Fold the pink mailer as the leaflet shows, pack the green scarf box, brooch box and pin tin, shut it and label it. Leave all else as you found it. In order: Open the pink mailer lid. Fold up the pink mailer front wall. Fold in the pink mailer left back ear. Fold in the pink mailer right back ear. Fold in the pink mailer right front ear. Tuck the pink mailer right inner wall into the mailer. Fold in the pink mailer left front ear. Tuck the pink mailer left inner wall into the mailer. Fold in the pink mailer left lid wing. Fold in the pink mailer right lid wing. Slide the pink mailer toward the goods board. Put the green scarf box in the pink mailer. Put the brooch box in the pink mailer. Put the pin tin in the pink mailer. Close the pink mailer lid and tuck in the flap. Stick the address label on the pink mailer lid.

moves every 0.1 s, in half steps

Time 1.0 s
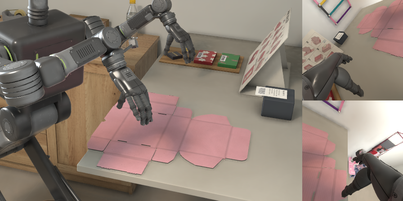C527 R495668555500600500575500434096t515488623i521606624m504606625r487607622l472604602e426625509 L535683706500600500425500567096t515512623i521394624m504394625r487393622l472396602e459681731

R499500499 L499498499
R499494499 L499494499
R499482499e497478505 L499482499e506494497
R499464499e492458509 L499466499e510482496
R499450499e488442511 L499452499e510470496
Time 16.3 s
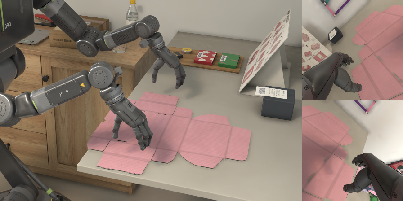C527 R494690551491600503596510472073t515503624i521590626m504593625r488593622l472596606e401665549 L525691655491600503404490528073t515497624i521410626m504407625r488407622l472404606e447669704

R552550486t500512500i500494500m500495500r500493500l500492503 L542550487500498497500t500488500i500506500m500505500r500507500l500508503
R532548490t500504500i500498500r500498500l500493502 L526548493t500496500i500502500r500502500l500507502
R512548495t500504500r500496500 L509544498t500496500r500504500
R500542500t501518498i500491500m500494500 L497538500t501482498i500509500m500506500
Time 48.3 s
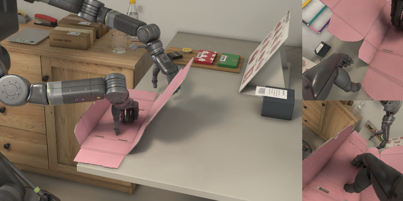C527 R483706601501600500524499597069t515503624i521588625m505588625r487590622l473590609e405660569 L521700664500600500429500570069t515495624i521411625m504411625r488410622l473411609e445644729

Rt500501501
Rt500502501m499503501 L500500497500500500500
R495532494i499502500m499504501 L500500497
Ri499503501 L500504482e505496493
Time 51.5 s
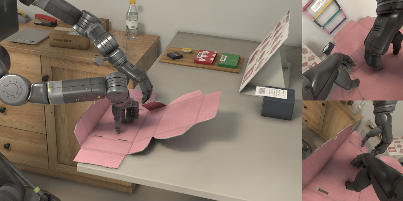C527 R483706602501600500524500597059t515512624i521587625m504588625r487590622l472592608e405660569 L495692631511599495410512542041t515481624i521425625m504425626r487424622l473422609e443654718

L509430516507556507500t500498500i500505500m500506500r500506500l500504500
L515452511508562503500t500497500i500503500r500504500l500504500
L522472507507564499500t500499500m500501500
L525488501506564497500t501487497i499507498m500503498
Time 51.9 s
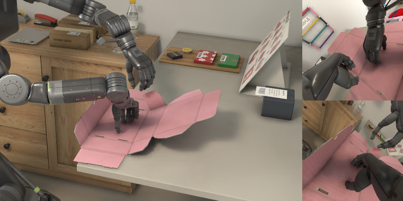C527 R483706602501600500524500597060t515512624i521587625m504588625r487590622l472592608e405660569 L497682633507600497434507574031t515477624i521431625m504431626r487431622l473428609e447643724

L527494503506566495500t500498500i500501500m500501500
L525498501506566495500t501491498i500505499m500504499
L525498501506566495500t499505501i500497501m500499501
L527496500506566495500
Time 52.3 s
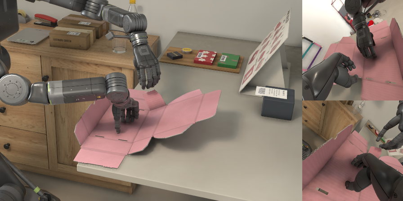C527 R483706602501600500524500597060t515512624i521586625m504588625r487590622l472592608e405660569 L502681634509600498472504596021t516470623i521435625m504433625r487431622l473429609e450639722

L527496500506566495500m500498501
L525496501506566495500t500502501
L521498500506560495500
L513498499504538496500
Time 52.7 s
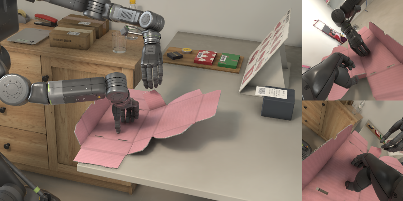C527 R483706602501600500524500597060t515512624i521586625m504588625r487590622l472592608e405660569 L506681635511599497510502599028t515475624i521432625m504431626r487431622l473429609e453636712

hold
hold
hold
hold
L503500497500500500500
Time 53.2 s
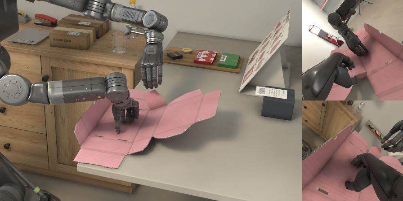C527 R483706602501600500524500597060t515512624i522586625m504588625r487590622l472592608e405660569 L507680635512599498521500598028t515475625i521432625m504431626r487431622l473429609e454635710

L504502496
hold
hold
hold
L501516499
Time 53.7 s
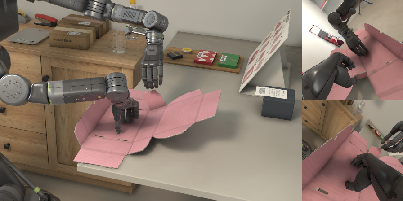C527 R483706602501600500524500597060t515512624i522586625m504588625r487590622l472592608e405660569 L508681635512599497521500598028t515475625i521432625m504431626r487431622l473429609e454635710

L501532499
L503544500
L501544499
L501544499
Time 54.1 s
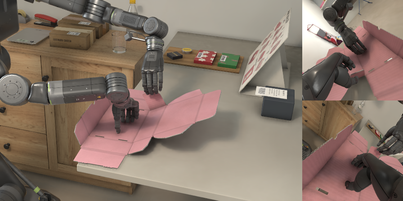C527 R483706602501600500524500597060t515512624i522586625m504588625r487590622l472592608e405660569 L508688635511599497521500598028t515475625i521432625m504431626r487431622l473429609e453639709

L501540499
L501526499
hold
hold
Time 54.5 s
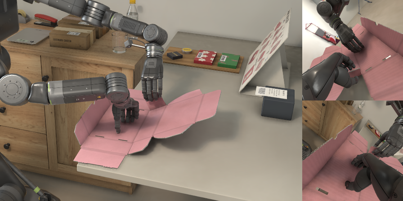C527 R483706602501600500524500597060t515512624i521586625m504588625r487590622l472592608e405660569 L508693635512599497521500598028t515475625i521432625m504431626r487431622l473429609e452641708

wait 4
L500498497
hold
hold
hold
Lt500496500i500502500m500504500r500504500l500503500
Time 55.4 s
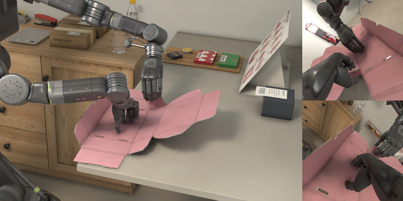C527 R483706602501600500524500597060t515512624i522586625m504588625r487590622l472592608e405660569 L508693635512599497521500598028t515475625i521432625m504431626r487431622l473429609e452641708

Lt500494500i500504500m500506500r500506500l500505500
Lt500494500i500505500l500505500
Lt500495500i500505500m500506500r500506500l500505500
Lt500495500i500505500m500506500r500506500l500505500
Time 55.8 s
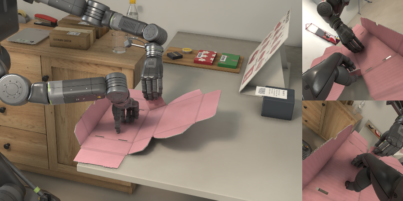C527 R483706602501600500524500597060t515512624i522586625m504588625r487590622l472592608e405660569 L508693635512599497521500598015t515468625i521437625m504438626r487439622l472435609e452641708

Lt500495500i500505500m500506500r500506500l500505500
Lt500495500i500505500m500506499r500506500l500505500
Lt500495500i500505500m500506500r500506500l500505500
Lt500495500i500505500m500506500r500506499l500505500
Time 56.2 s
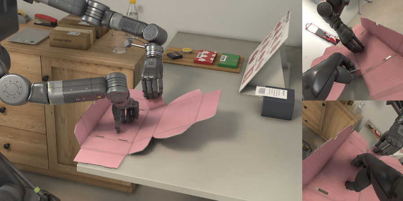C527 R483706602501600500524500597060t515512624i522586625m504588625r487590622l472592608e405660569 L508693635512599497521500598004t515463625i521443625m504445625r487445622l472441609e452641708

Lt500494500i500505500m500505500l500505500
Lt500499499i500505500m500501499r500501499l500505500
Lt500492497i500502499m500502498r500502499l500506500
Lt501486495i500504498m500504498r501503499
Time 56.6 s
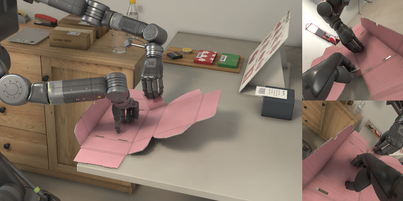C527 R483706602501600500524500597060t515512624i522586625m504588625r487590622l472592608e405660569 L508693635512599498521500598001t515463625i521447626m504447626r487446622l472447609e452641708

Lt502480493i500506497m500506498r501503499
Li499507497m500506497r501504498
Lm501507497
hold
Li500507497
hold
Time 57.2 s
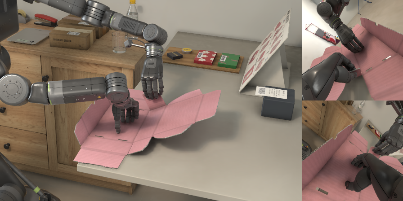C527 R483706602501600500524500597060t515512624i522586625m504588625r487590622l472592608e405660569 L508693635512599497521500598000t515460625i521447625m505447626r487446622l472450609e452641708

hold
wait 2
L499500499
L486504502501498504500
L468510507502498509500e494504524
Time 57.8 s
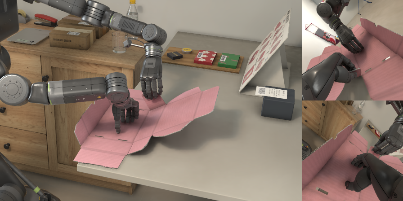C527 R483706602501600500524500597060t515512624i522587625m504588625r487590622l472592608e405660569 L506693635511599498521500598000t515461625i521448625m505447626r487447622l472450609e452641708

L456518510502500509500e491510535
L453528510501500507500
L456542510t503481493i499506498m500506497r500502499l504502499
L464548511
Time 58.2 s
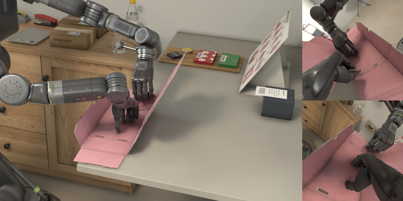C527 R483706602501600500524500597060t515512624i521587625m504588625r487590622l472592608e405660569 L497697637508600498522501598000t514461625i521447625m504448626r487447621l472448610e450644715

L477548507
L491548505
L500544503
L503544503i500508496l498501500
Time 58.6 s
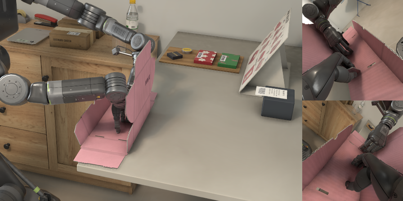C527 R483706602501600500524500597060t514513624i521587625m504588625r487590622l472592608e405660569 L495703637508600497522501598000t515460625i520447625m504448625r487448621l476449609e448647716

L504554504
L507554505
L507542505
L505542506
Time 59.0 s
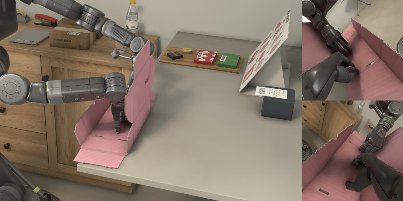C527 R483706602502600500524500597060t514513624i520587625m504589625r487590622l472592608e405660569 L495706637509600496522502598000t516459624i521447625m504447625r487448621l475449609e447649715

hold
hold
R495508491
R489486485498504504500
R482472462500516503500
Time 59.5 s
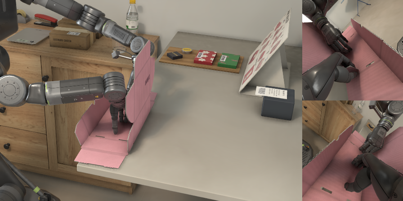C527 R481705600500600499526501597067t515507624i520589625m504590625r487590622l472592608e404660568 L495706637509600496522502598000t516459624i521447624m504447625r487448621l476450609e447649715

R477464435500530500500t500497500
R469478412500540500500
R467486400501544501500
R470492398501548501500
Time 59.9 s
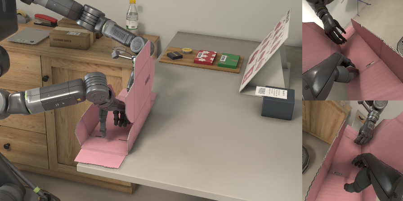C527 R475700583500600500550500586069t515504624i521589625m504589625r487590622l472592608e393665557 L495706637509600496522502598000t516459624i521447624m504447625r487448621l476450609e447649716

R473494398501550501500
R477496402500552500500
R484498407500552500500
R493502415500552500500
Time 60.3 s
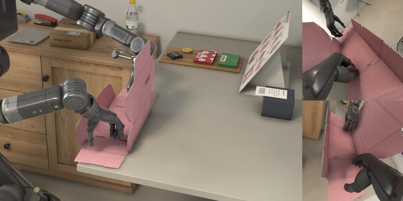C527 R470699564500600500577500564069t515504624i521589625m504589625r487590622l472592608e380668548 L495706637509600496522502598000t516459624i521447624m504447625r487448621l476450609e447649716

R503504422501552501500
R522506429500552500500
R543508437500548500500
R571512463499536501500
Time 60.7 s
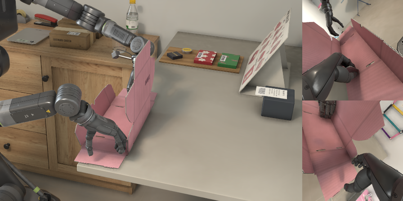C527 R474700551501600501594499534070t515504624i521589625m504589625r487590622l472592608e377669547 L495706637509600497521501598000t516459624i521447624m504447625r487448621l476450609e447649716

R588514494499524501500
R573510539
R537506571
R493504573500500500500
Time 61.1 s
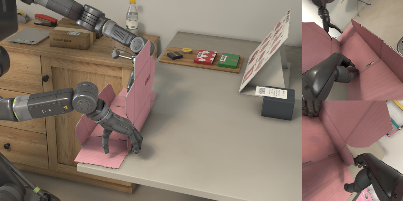C527 R484701559500600500596500527070t515504624i521589625m504589625r487590622l472592608e387667553 L495706637509600496522502598000t516459624i521447624m504447625r487448621l476450609e447649716

R462502553e460536515
R447502542
R452502545500502500500i501500500
R464502556500506497500
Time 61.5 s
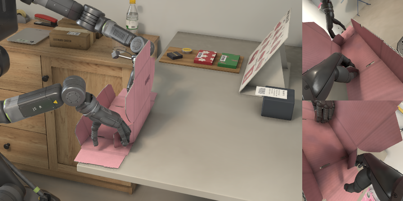C527 R474701568501600500597499526070t515504624i520590625m504589625r487590622l472592608e379674555 L495706637509600497522501598000t516459624i521447624m504447625r487448621l476450609e447649716

R478502565502514493500
R492500572502522490500
R506498573504530486500
R521500572502534482500
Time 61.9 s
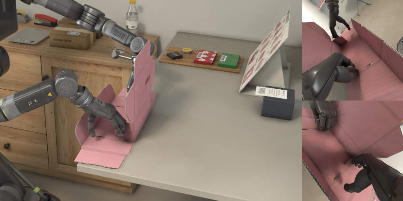C527 R473700581509600501599491509070t515504624i521589625m504589625r487590622l472592608e374680563 L495706637509600497521501598000t516459624i521447624m504447625r487448621l476450609e447649716

R535504566500538479500e498522555
R545506554500536479500e508510539
R547508541498532480500i501501500e514504531
R534506523499520487500e510502523
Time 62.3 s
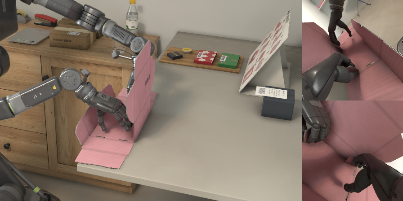C527 R480701591523597497596477486069t515504624i522589625m504588625r487590622l472592608e375683572 L495706637509600496521502598000t516459624i521446624m504447625r487448621l476450609e447649715

R518504511e504500510
R508502500i499500500
R506502497500500500500
Rm500502501
hold
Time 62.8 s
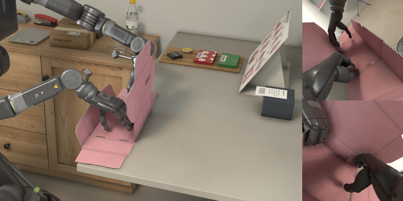C527 R481701592524597496596475484069t515504624i521589625m504588625r487590622l472592608e375683573 L495706637509600496521502598000t516459624i521446624m504447625r487448621l476450609e447649715

R499502493500492506500e500494476
R488502481501480513500
R475500466500470518500m500502500e496476423
R463500453502466523500
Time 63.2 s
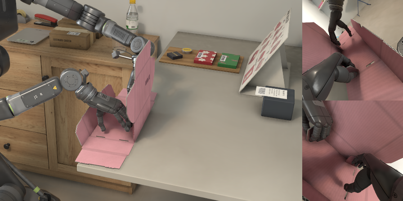C527 R478701589518598499598482495070t515504624i521589625m504590626r487590622l472592608e375681566 L495706637509600496521502598000t516459624i521446624m504447625r487448621l476450609e447649715

R458500435500468524500
R461502420500468527500m500500499
R463502410500476521500m500499499
R461502403499484514500
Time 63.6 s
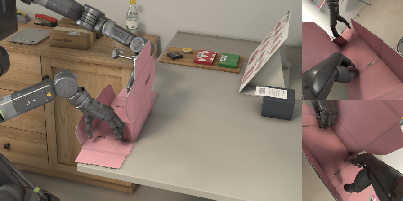C527 R469701575503600500599497515070t515504624i521589625m504590625r487590622l472592608e372674550 L495706637509600496521502598000t516459624i521446624m504447625r487448621l476450609e447649715

R448502412m500499500
R429502432500502503500
R412504458
R402502478500506503500
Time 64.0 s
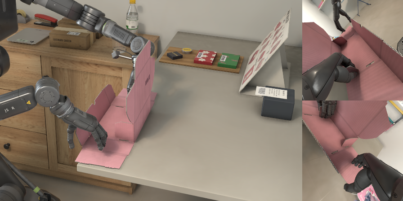C527 R458701562501600500599499517070t515504624i521589625m504589625r487590622l472592608e358671540 L495706637509600496521502598000t516459624i521446624m504447625r487448621l476450609e447649716

R400502496
R399502513
R413502535
R443502559
